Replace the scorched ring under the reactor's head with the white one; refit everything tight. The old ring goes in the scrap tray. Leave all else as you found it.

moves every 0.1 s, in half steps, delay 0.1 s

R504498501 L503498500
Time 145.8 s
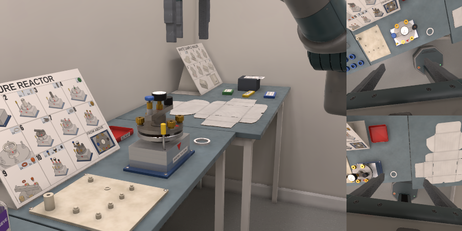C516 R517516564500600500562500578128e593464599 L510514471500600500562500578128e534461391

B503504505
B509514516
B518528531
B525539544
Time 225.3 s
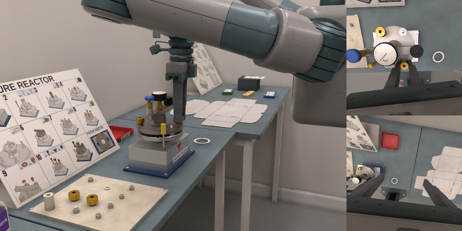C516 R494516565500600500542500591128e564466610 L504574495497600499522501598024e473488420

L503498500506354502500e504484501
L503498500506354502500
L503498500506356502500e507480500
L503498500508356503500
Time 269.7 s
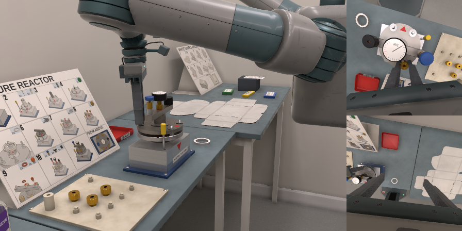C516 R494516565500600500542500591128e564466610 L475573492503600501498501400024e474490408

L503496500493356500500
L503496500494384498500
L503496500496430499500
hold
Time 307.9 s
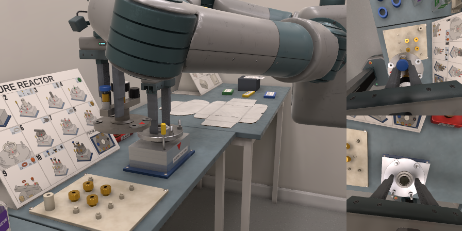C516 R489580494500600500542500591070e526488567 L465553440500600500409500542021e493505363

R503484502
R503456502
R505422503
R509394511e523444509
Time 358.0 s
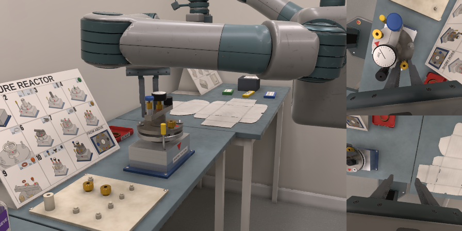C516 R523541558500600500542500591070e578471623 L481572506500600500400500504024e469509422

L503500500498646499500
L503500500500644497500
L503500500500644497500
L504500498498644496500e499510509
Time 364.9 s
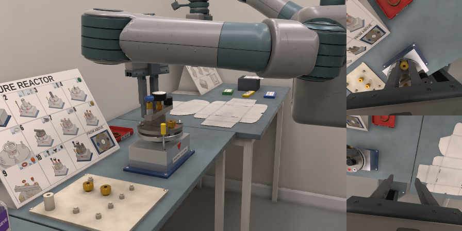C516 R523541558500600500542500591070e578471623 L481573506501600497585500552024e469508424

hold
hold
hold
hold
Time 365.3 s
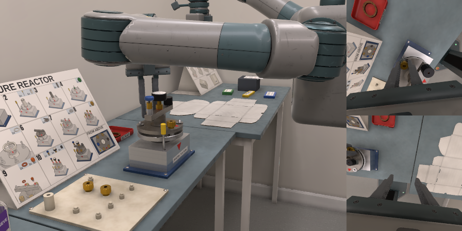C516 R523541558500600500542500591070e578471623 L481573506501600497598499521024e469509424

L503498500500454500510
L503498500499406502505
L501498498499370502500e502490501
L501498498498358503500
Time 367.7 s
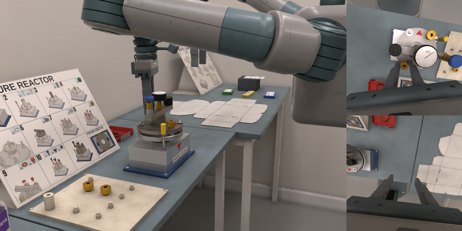C516 R523541558500600500542500591070e577471623 L481573506502600497498497400029e471493424

L501498498497360505500
L503498500499432502500
L501498498501524498471
L501498498502600497500
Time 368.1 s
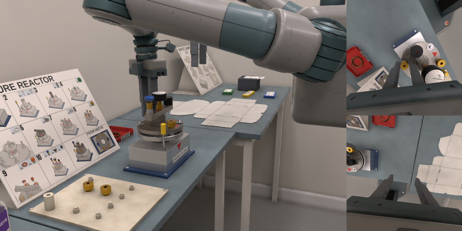C516 R523541558500600500542500591070e578471623 L481573506502600497567496426029e472489425

L501498498502632497500e494522498
L501498498502642497500
L501498498502644497500
L501498498503644495500
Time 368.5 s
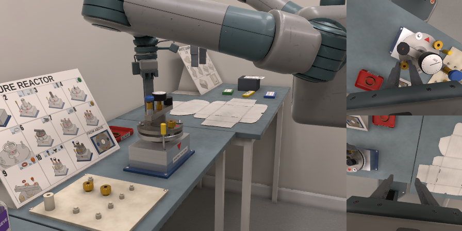C516 R523541558500600500542500591070e578471623 L481573506502600497508497400024e471492424

L500498500503644495500e494524501
L500498500503646495500
L500500500503646495500
L500500500503646495500
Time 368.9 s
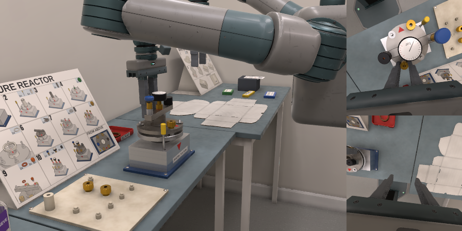C516 R523541558500600500542500591070e578471623 L481573505502600497430499429024e470496424

L502500501503644495500e496522499
L503500500503644495500
L503500500503644495500
L503500500503644492500e497520498
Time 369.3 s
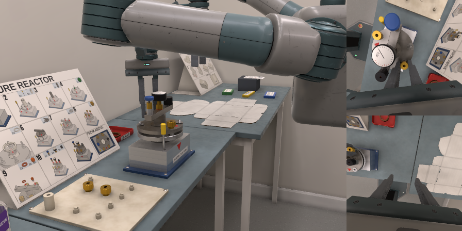C516 R523541558500600500542500591070e577471623 L481573505501600497400501507024e470500424

L503500500503644492500
L503500500500644493500
L503500500500646493500
L503500500499646494500e497518505
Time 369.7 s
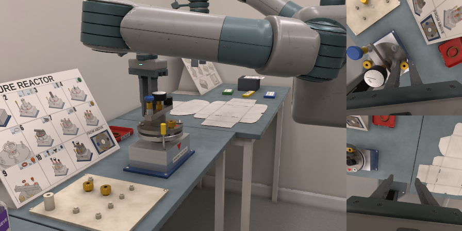C516 R523541558500600500542500591070e577471623 L481573506501600498439502579024e469503423

L503500500501646496500
L503500500501644496500
L503500500501644496500
L503500500502644494500e498516506
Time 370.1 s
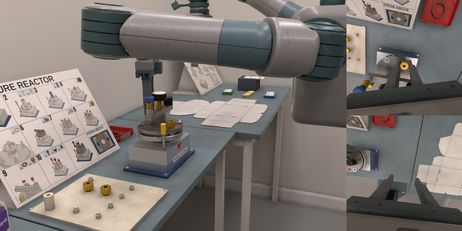C516 R523541558500600500542500591070e578471623 L481573506502600497521502598024e469506423

L503500500503646495500
L503500500503644495500
L503500500502616497500
L503498500502570497500
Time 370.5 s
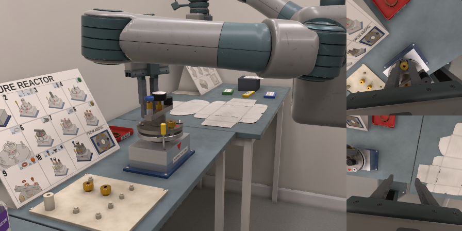C516 R523541558500600500542500591070e578471623 L481573506502600497582500558024e469508424

hold
hold
hold
hold
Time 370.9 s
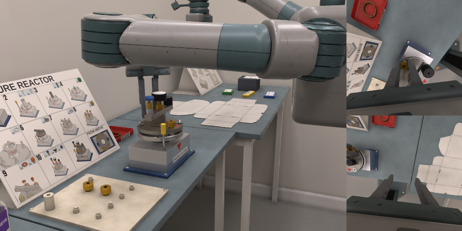C516 R523541558500600500542500591070e578471623 L481573506501600497598499520024e468509424

L503498500500452500510e501490498
L503498500499404502505
L501498498498368503500
L501498498498358503500
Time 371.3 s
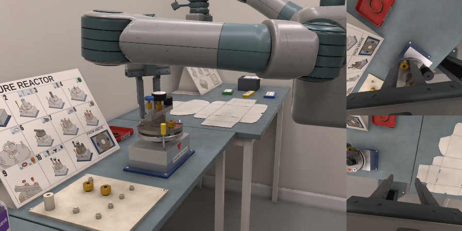C516 R523541558500600500542500591070e578471623 L481573506501600497591500542029e469508424

L501498498498356503500
L503498500498356503500e501484498
L503498500499356504500
L503498500498356506500
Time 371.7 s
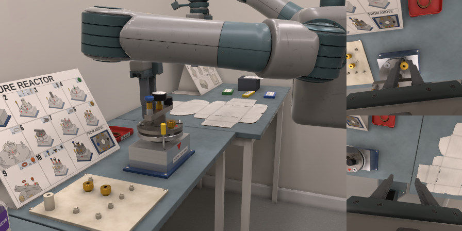C516 R523541558500600500542500591070e578471623 L481573506502600497529502596029e469506424

L503500500497356505500
L501498498498356503500e502486501
L501498498498356503500
L501498498498356503500
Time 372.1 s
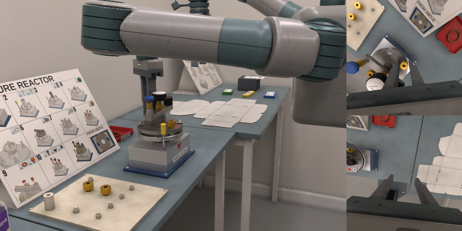C516 R523541558500600500542500591070e578471623 L481573506502600497447504585029e469503424

L503498500498354506500
L503498500498354506500e503482502
L501498498497356505500
L501498498498356503500
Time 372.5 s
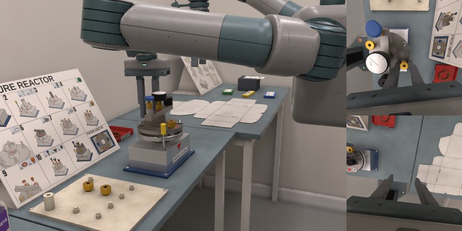C516 R523541558500600500542500591070e577471623 L481573506502600497401502516029e470501423

L501498498498356503500e503482502
L503498500497356505500
L503498500497356505500
L503498500498356506500e505476506
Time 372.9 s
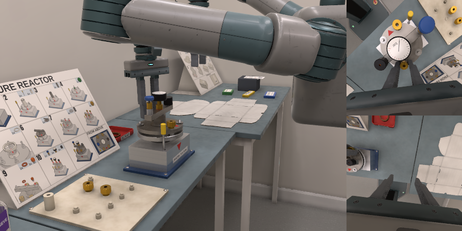C516 R523541558500600500542500591070e578471623 L481573505502600497423500436029e470497423

L501498498498354506500
L501498498497354505500
L501498498498356503500
L502498501498356503500e505478506
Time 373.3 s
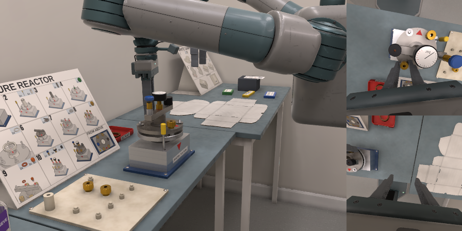C516 R523541558500600500542500591070e578471623 L481573505502600497498497400029e471493424

L503498500498362503500
L503498500498432503500
L501498498500524500471
L501498498501600498500
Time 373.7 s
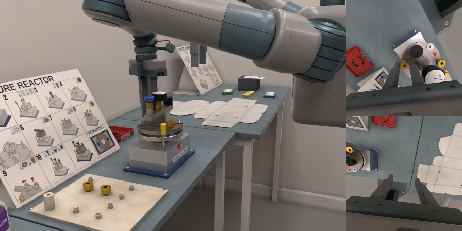C516 R523541558500600500542500591070e577471623 L481573506502600497567496426029e472489424

L501498498502632497500e494524498
L501498498503642495500
L501498498503644495500
L501498498503644495500e494524501
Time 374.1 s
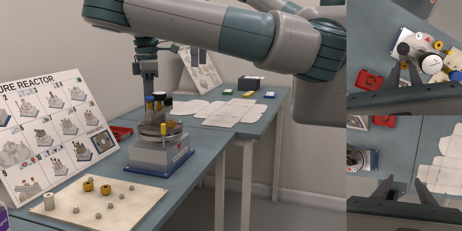C516 R523541558500600500542500591070e578471623 L481573506502600497508497400024e471493424

L500498500502644497500
L500498500502646497500
L500498500502646497500
L502498501503646495500e496522499
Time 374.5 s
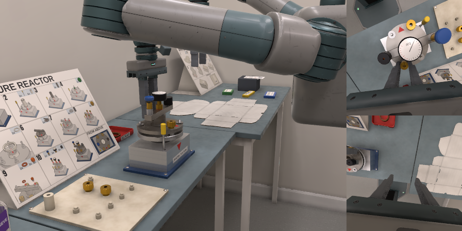C516 R523541558500600500542500591070e578471623 L481573505502600497430499429024e470497424

L502498501503644495500
L502500501505644493500
L503500500503644492500e497520498
L503500500503644492500
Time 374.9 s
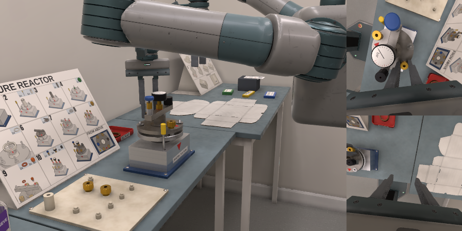C516 R523541558500600500542500591070e577471623 L481573505501600497400501507024e470500424

L503500500502646494500
L503500500502646494500
L503500500500644493500
L503500500500644493500e497520505
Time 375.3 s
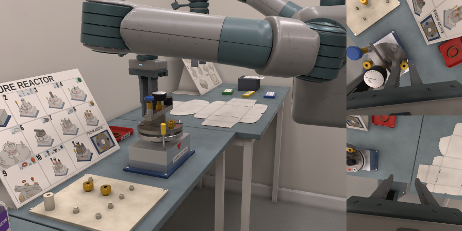C516 R523541558500600500542500591070e578471623 L481573506501600498440502580024e469503423

L503500500501644496500
L503500500501646496500
L503500500501646496500e498514506
L503500500502644494500
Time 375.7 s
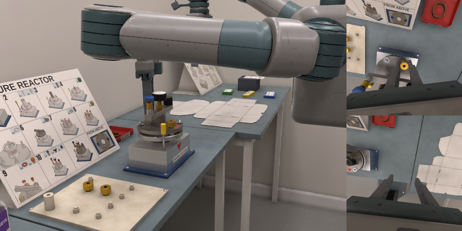C516 R523541558500600500542500591070e577471623 L481573506501600497521502598024e469506423

L503500500502644494500
L503498500503644495500
L503498500502616497500e499508502
L503498500502570497500
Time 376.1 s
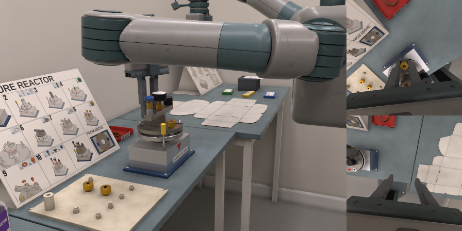C516 R523541558500600500542500591070e578471623 L481573506502600497587500549024e468509424

hold
hold
hold
hold
